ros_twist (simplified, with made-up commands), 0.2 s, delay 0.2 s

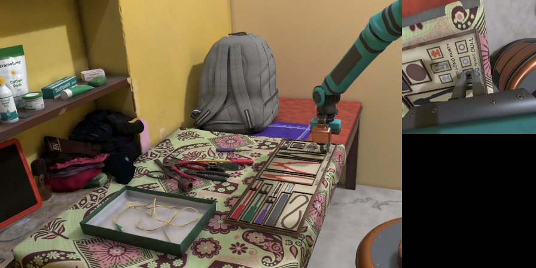R 152 -561 26, 0 0 -100, -78 63 0, 13. Base. Camera 931 830 725, -18 -91 -36, -97 23 -8

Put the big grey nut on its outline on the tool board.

twist: {linear: {x: 0.002, y: -0.001, z: 0.001}, angular: {x: 0.00, y: 0.00, z: 0.00}}
gripper: {position: 0.028}
cmd_vel: {linear: {x: 0.000, y: 0.000}, angular: {z: 0.00}}
